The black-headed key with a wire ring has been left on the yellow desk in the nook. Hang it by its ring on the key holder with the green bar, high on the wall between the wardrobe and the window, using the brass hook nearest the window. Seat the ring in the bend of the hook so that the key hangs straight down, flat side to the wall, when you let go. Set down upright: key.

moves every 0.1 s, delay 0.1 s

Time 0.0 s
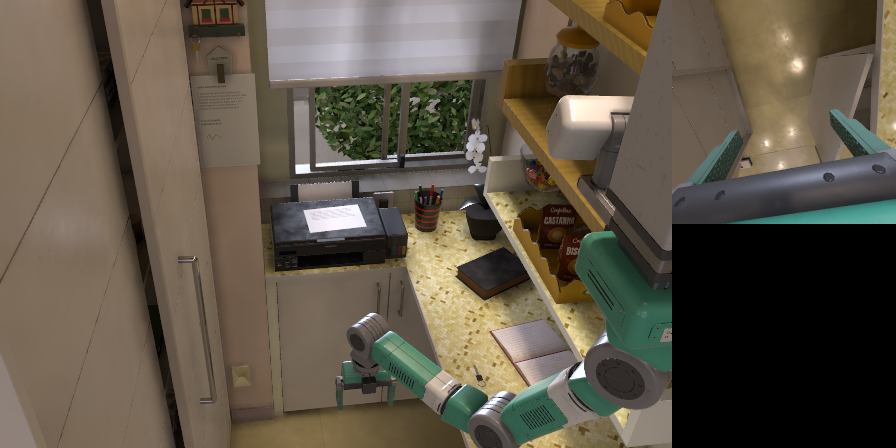C535 R514826530500600500599500513110e576768469

hold
B503500500
B510500500
B520500500
B531500500
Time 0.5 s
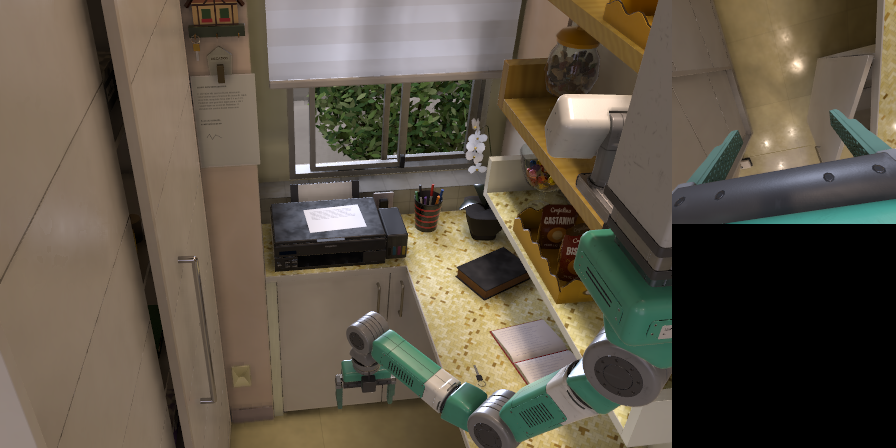C535 R514826533500600500599500513110e576768473

B541500500
B550500500
B557500500
B562500500
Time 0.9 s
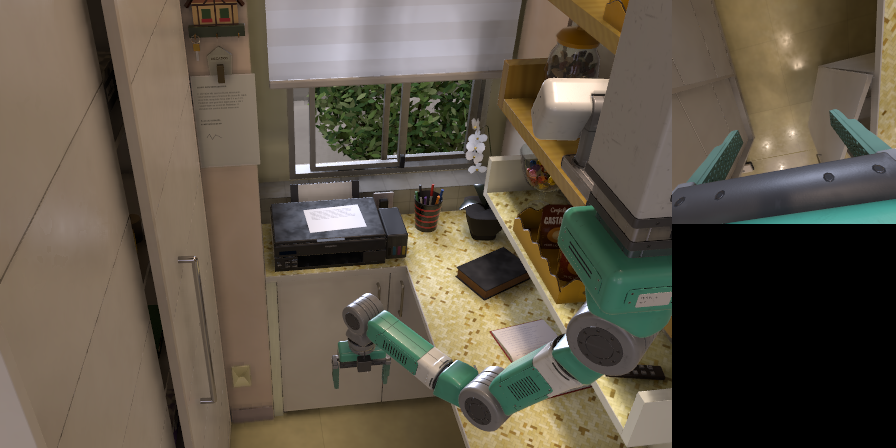C535 R512826553500600500599500513110e573768492

B568500500
B571500500
B573500500
B572500501
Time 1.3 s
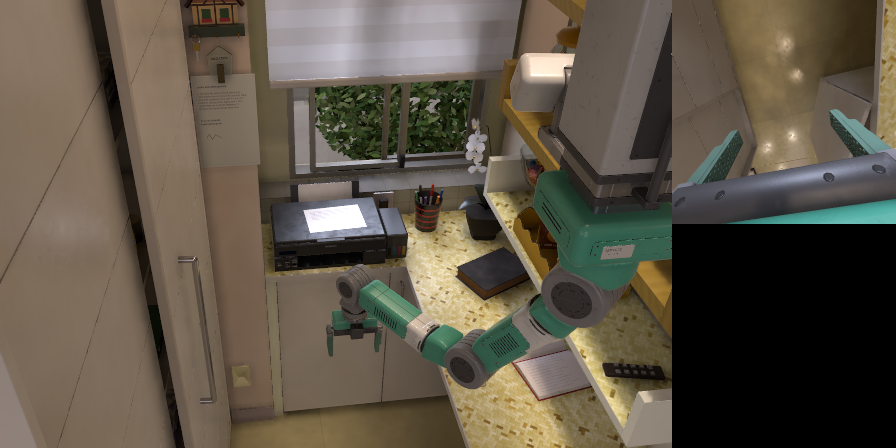C535 R508826581500600500599500513110e570768520

B572500501
B568500500
B564500500
B557500500
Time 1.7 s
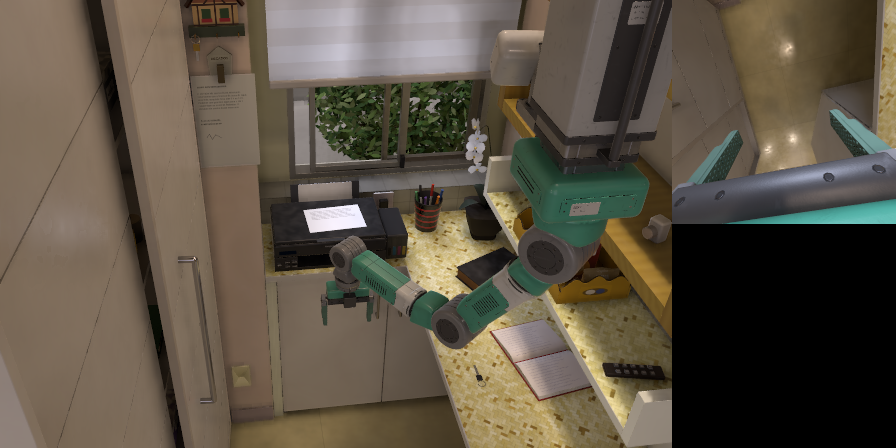C535 R504826609500600500599500513110e566768548

B550500500
B541500500
B532500500
B522500500
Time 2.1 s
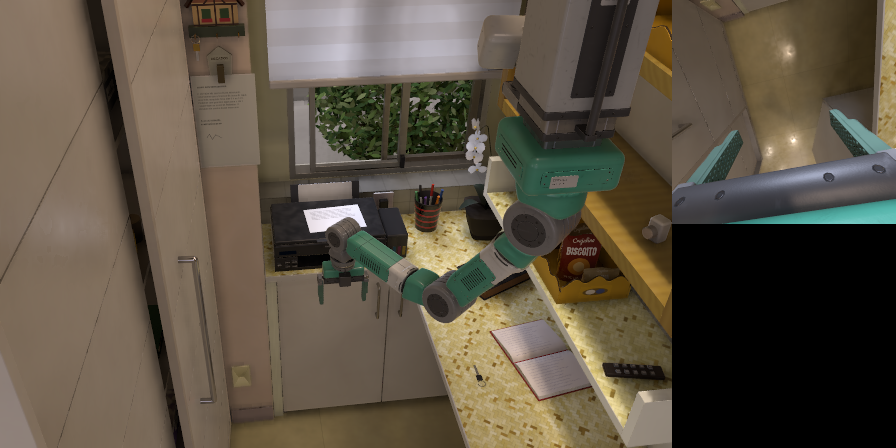C535 R502826627500600500599500513110e564768566

B512500500
hold
hold
hold
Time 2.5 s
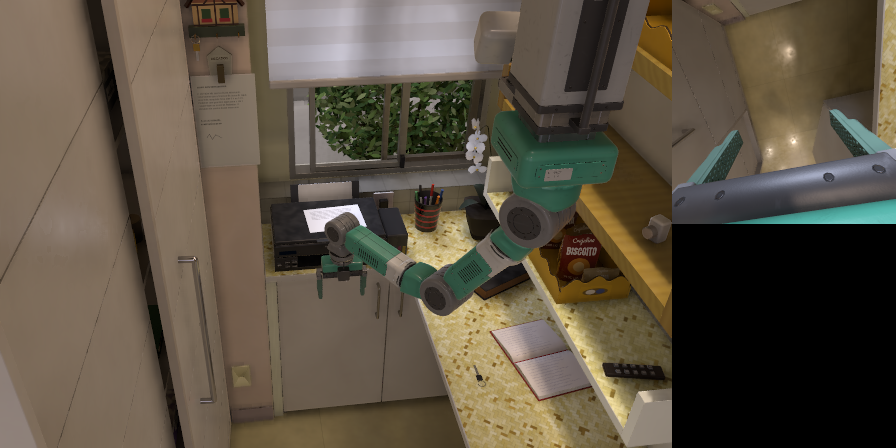C535 R502826629500600500599500513110e564768569

hold
hold
R511504499500500500460
R523508498500500500460
R540514496500500500460
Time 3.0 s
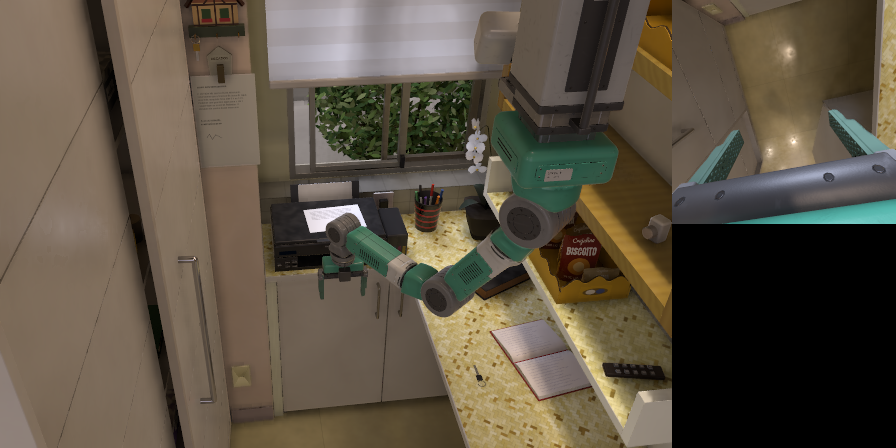C535 R506827629500600500599500513086e566770567

R547517495500500500460
R554521494500500500473
R555522494
R556522494
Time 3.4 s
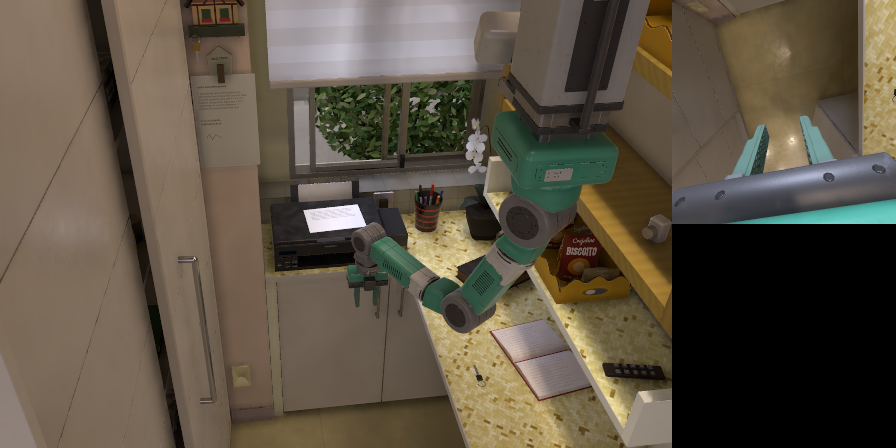C535 R525834626499600500599501513041e579776559

R555521494
R555522495
R554523495
R554524495
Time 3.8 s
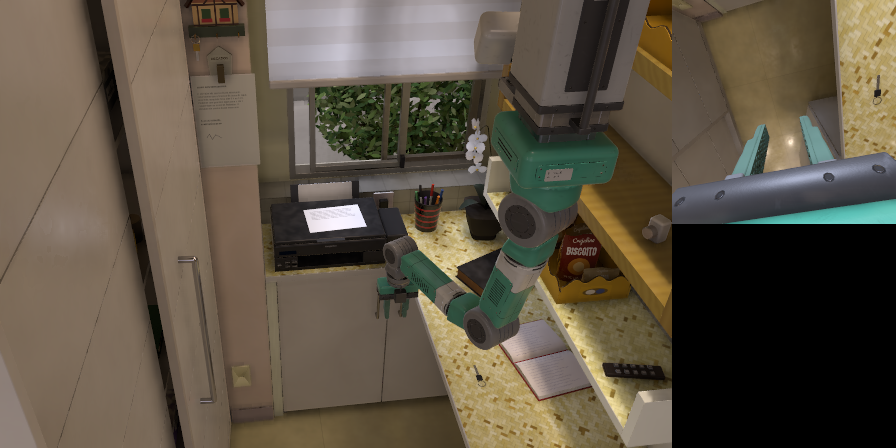C535 R546843623499600500599501513041e591779549

R553525494
R552525495
R553526494
R553527494
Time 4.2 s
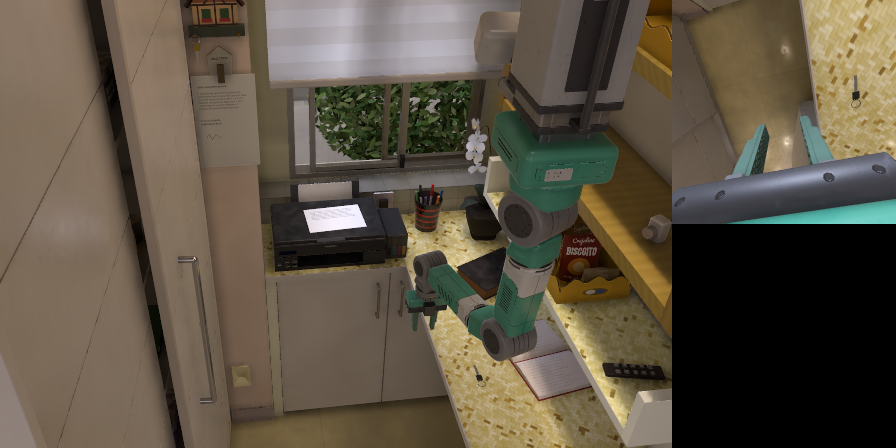C535 R567853620499600500599501513041e598780541

R552529494
R550530495
R549532495
R548534496
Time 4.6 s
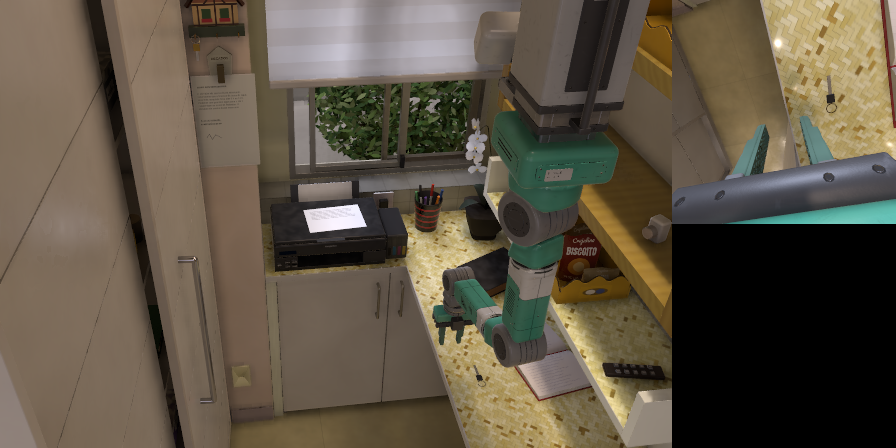C535 R587865618499600500599501513041e602780536

R545536496500499499500
R541538496
R536539496
R526533497
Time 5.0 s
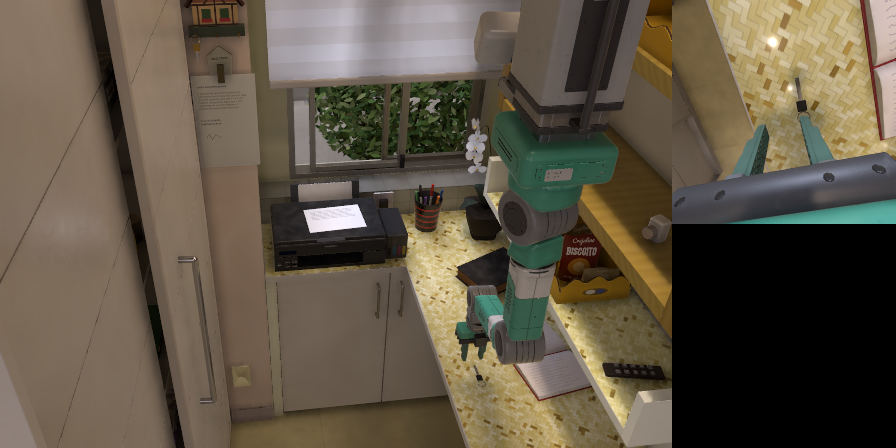C535 R603879615500600499599500514041e601780539

R515524498
R506513500
hold
hold
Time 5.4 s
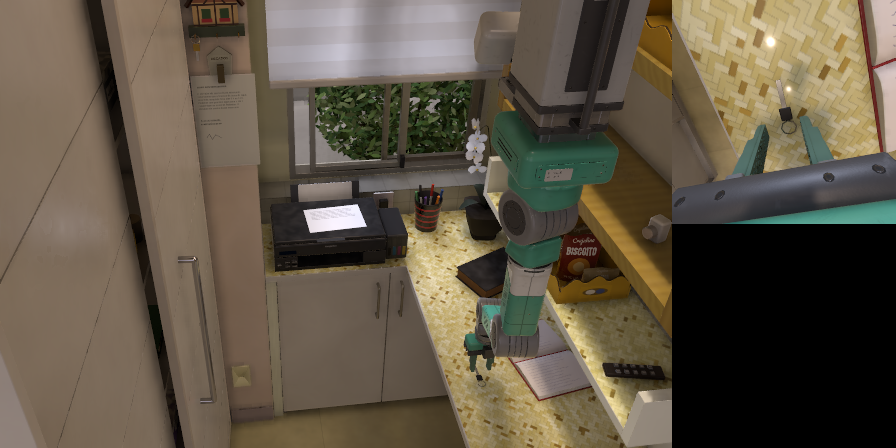C535 R607886615500600500599500514041e600780543

hold
R501507500
R502515500501501500500
R501521500
R501520500
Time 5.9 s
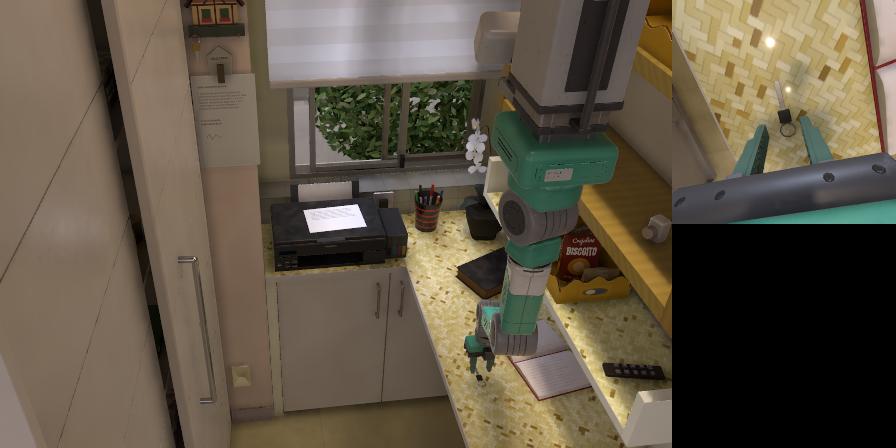C535 R608890615500600500599500513041e599780546

R500516501
R501512500
hold
R500502500
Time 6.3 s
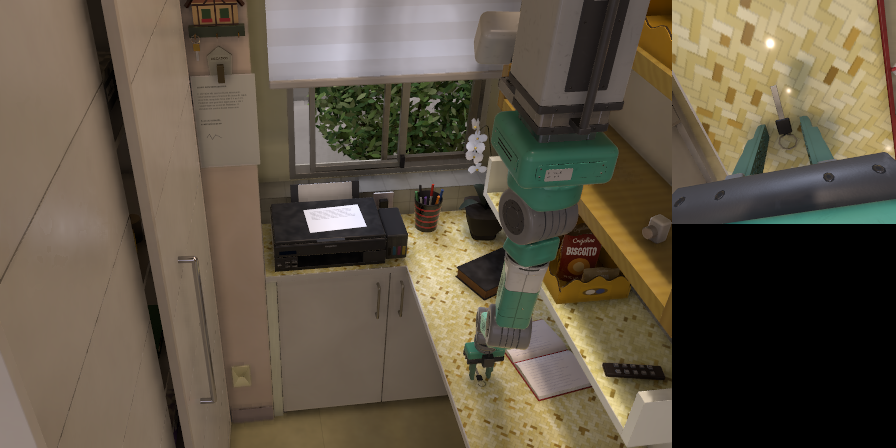C535 R608896615500600500599500513041e598779550

hold
hold
R500500500500500500460
hold
hold
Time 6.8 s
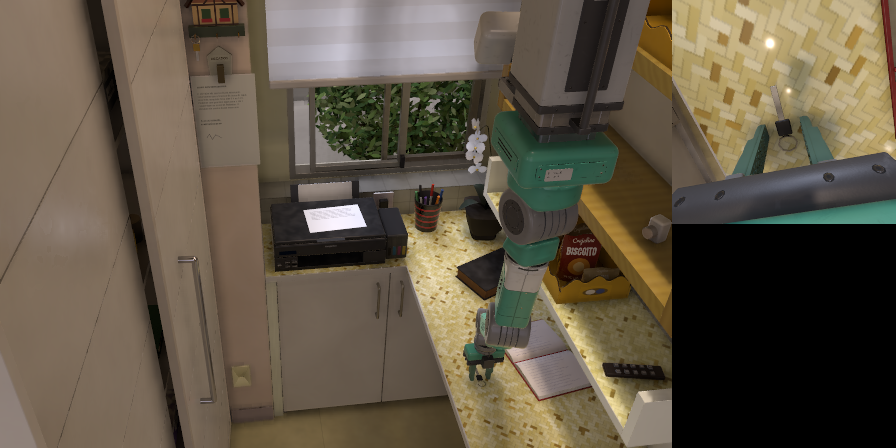C535 R608896615500600501599500513031e598779550

hold
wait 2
R499496500
R496488501
R487478502502496499500
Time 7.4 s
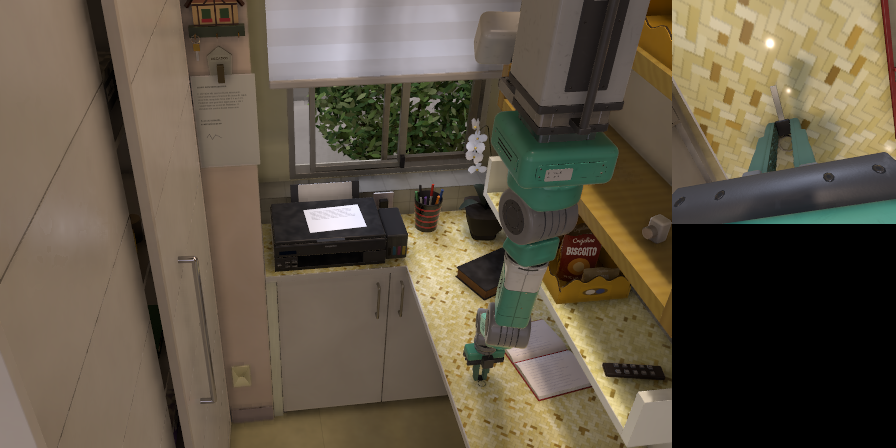C535 R608895615500600501599500513017e598780550

R476470504504491499500
R465466504506486498500
R456463505507483497500
R450462505508481496500
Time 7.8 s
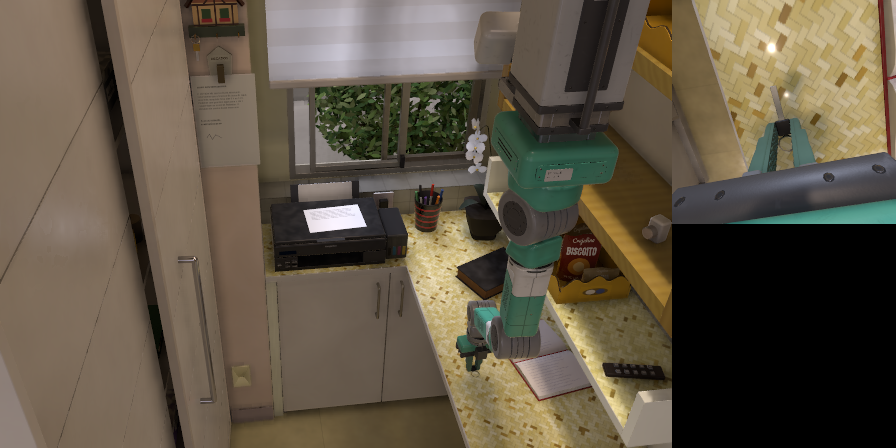C535 R598883617503600506597496525017e602780537

R449463505509481496500e511499486
R449463506509481496500
R449464506509481495500
R448463506509481494500
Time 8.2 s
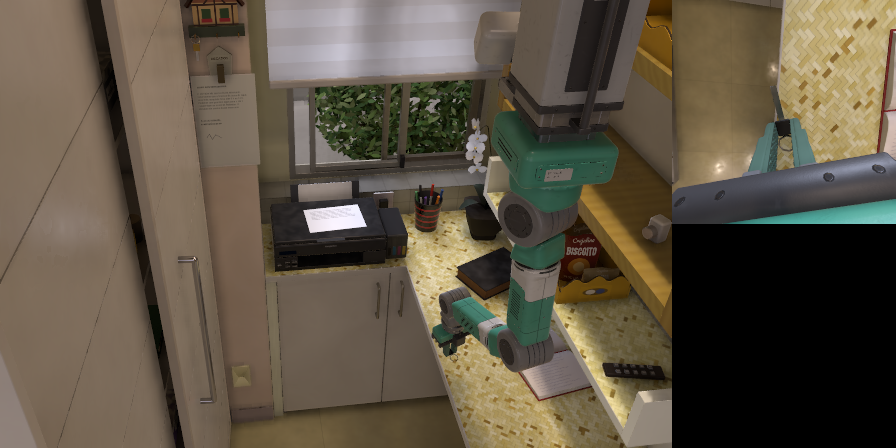C535 R578869619506598519587486548017e605780533

R449463505509481493500
R449462505509481493500
R450462505509481492500
R452462504509482492500
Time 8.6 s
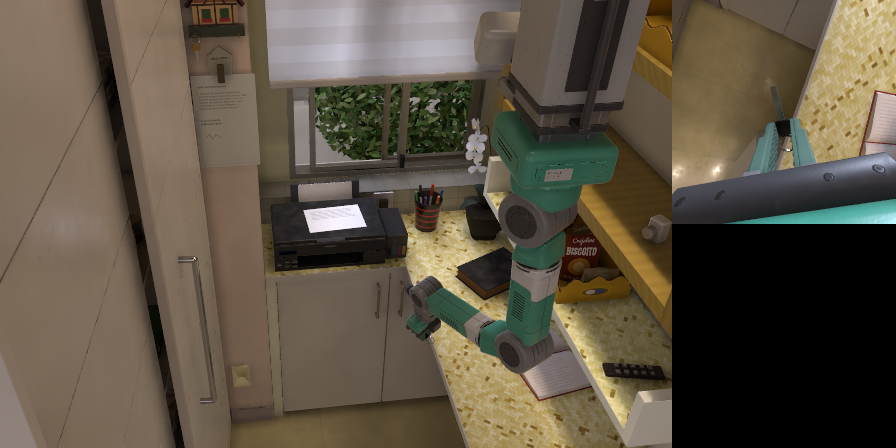C535 R559854622509594532570471565017e603780535

R452461504509482491500
R452460504509483491500
R453460504510483490500
R455459503510484490500
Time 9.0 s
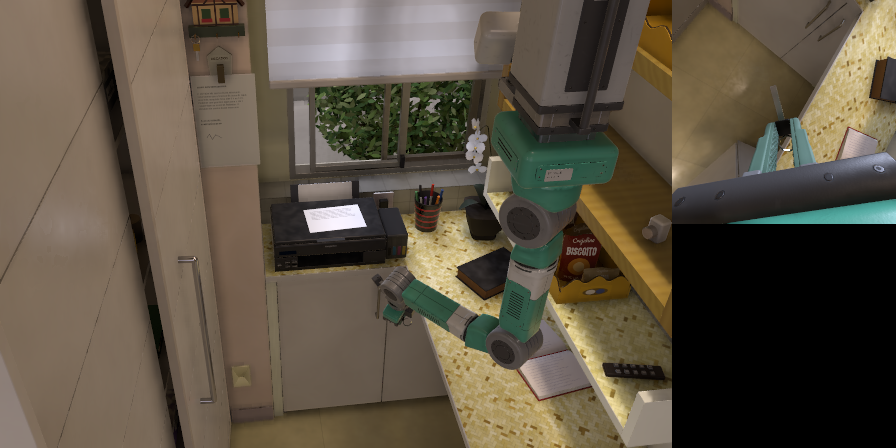C535 R540839624511588545548455575017e596780540

R455458503509484490500
R456457503509484489500
R457457503510484489500
R458457502510484488500
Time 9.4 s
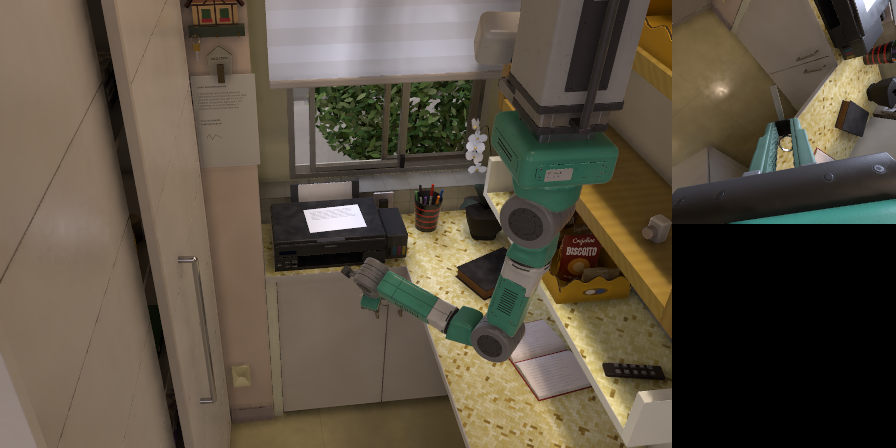C535 R523822626512580558523441577017e587779545

R458456501510485488500
R459454501510485488500
R460453501510486487500
R462453501509486487500
